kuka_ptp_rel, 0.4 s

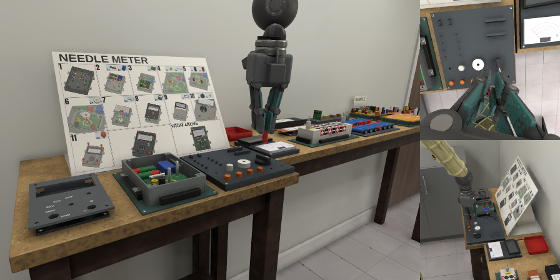R joints 161 19 0 132 -42 -31 70, 547 -307 104, 6 -5 -100, -64 -77 0, 10. Torso joints 538. Camera 268 216 219, 61 -75 -26, -77 -64 2

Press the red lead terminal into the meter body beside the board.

PTP_REL {A1 -4.29, A2 -6.09, A3 9.56, A4 -3.55, A5 4.99, A6 -0.82, A7 5.57}
GRIP(0.0)
